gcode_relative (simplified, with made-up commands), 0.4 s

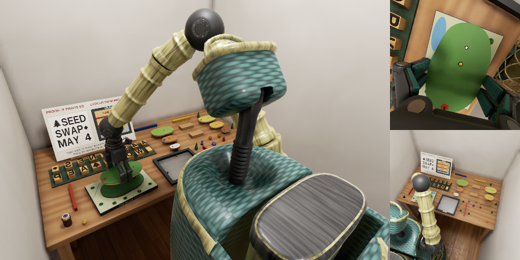R 560 136 90, 3 -4 -100, -99 -11 -3, 106. Base. Camera -219 348 740, 69 -54 -49, -59 -80 5

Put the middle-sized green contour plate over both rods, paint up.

G91 G1 X-0.4 Y0.2 Z-43.9 A0.0 B0.0 C0.0 S93.0
